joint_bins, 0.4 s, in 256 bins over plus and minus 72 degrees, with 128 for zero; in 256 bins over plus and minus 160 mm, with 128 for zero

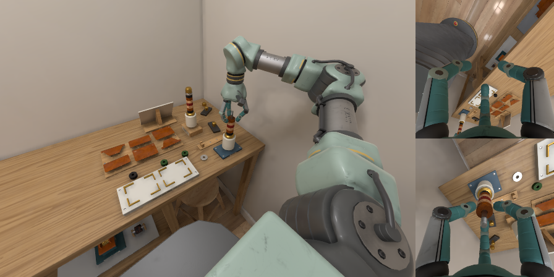R joints 111 70 -102 94 -124 121 132, 450 -467 190, -1 -1 -100, 86 50 -2, 37, tips 0 -27 146, 23 13 146, -23 13 146. L joints 112 63 -67 135 -108 144 85, 278 281 302, 0 0 -100, 50 87 0, 55, tips 0 36 146, 31 -18 146, -31 -17 146. Torso joints 365. Base. Head -39 42. Camera 90 -53 557, 58 -47 -67, -63 -78 0

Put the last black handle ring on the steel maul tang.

139 123 126 124 126 141 120 75 128 126 128 130 129 128 126 130 128 128 128 128 128 128 128 128 99 128 128 128 128 128 128 128 128 128 128 128 128 128 128 128
